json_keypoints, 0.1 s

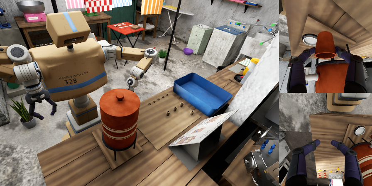R 311 -255 306, 12 0 -99, 0 100 -1, 30, tips 0 -23 146, 0 23 146. L 397 150 116, 32 -49 -81, 84 54 0, 49, tips 0 33 146, 0 -33 146. Base. Camera 948 -236 907, -56 51 -65, 62 78 9
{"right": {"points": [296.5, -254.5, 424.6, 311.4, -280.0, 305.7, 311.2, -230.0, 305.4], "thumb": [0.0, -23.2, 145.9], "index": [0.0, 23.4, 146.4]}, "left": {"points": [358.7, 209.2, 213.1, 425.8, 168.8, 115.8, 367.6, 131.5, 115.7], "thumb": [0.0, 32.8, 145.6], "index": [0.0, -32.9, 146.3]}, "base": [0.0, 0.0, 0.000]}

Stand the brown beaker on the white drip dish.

{"right": {"points": [296.5, -254.8, 424.5, 311.4, -280.4, 305.5, 311.2, -230.1, 305.3], "thumb": [0.0, -22.8, 145.2], "index": [0.0, 23.3, 146.3]}, "left": {"points": [333.0, 162.2, 203.4, 392.7, 115.7, 106.4, 346.3, 87.6, 106.5], "thumb": [0.0, 19.1, 142.6], "index": [0.0, -12.1, 141.4]}}
